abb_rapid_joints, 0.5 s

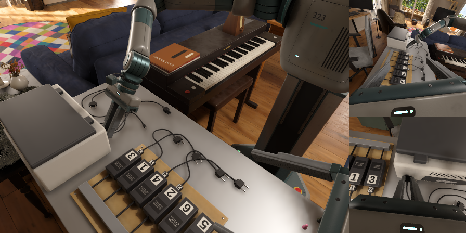R joints 83 65 -104 107 -133 49 62, 686 -420 60, 58 -1 -81, -1 -100 1, 18. L joints 64 29 -38 81 -73 82 -26, 695 65 309, -2 -88 -48, -93 -16 34, 128. Torso joints 707. Camera 913 102 647, -54 -49 -69, -70 71 4
T_ROB_R: MoveAbsJ [82.6,64.6,-104.1,106.6,-132.8,49.3,61.9], vmax, fine, tool0;
T_ROB_R: g_MoveTo 17.9;
T_ROB_L: MoveAbsJ [64.1,28.9,-38.0,81.1,-73.4,81.6,-25.7], vmax, fine, tool0;
T_ROB_L: g_MoveTo 128.0;
Set_torso [707.3];

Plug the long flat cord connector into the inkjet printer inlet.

T_ROB_R: MoveAbsJ [82.7,64.6,-104.1,106.7,-132.6,49.4,61.8], vmax, fine, tool0;
T_ROB_R: g_MoveTo 32.9;
T_ROB_L: MoveAbsJ [64.1,28.9,-37.9,80.9,-73.4,81.6,-25.8], vmax, fine, tool0;
